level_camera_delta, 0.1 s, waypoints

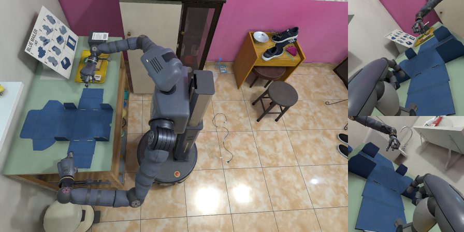R -456 1110 803, -12 86 -49, -21 -50 -84, 41, tips 15 8 117, 15 86 118, 6 44 74, -10 40 66, -22 39 59. L -442 1109 300, -15 86 48, 26 50 -82, 41, tips 15 -8 117, 14 -85 118, 6 -44 74, -10 -40 66, -21 -39 59. Base. Camera 1184, 7 88 47, 100 -8 0

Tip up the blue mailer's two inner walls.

R496502505501501501501t500500500i500500500m500500500r500500500l500500500 L497501496500498500499t500499500m500500500r500500500l500500500 B500500500
